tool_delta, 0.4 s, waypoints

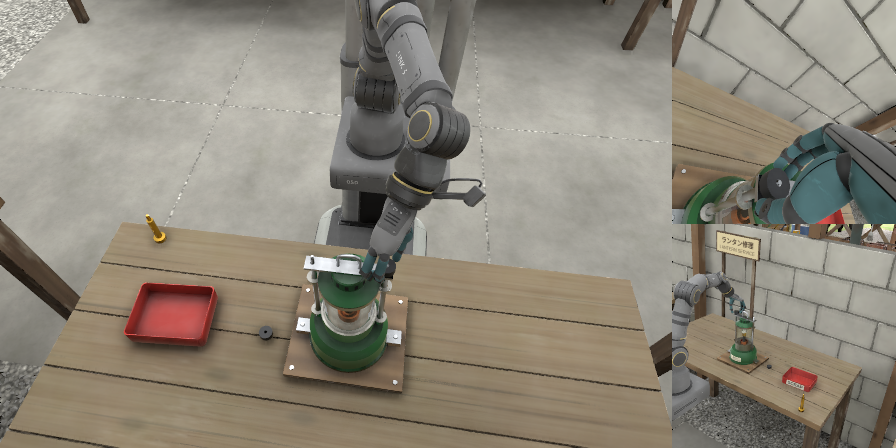R 67 579 354, 1 100 1, -66 2 -75, 32, tips 13 17 104, 18 61 105, 4 62 105. Base. Camera 868, -2 80 60, 100 2 0

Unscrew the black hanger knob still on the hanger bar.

R499502499498500608491t500504500i500495500m500495500 B500500500
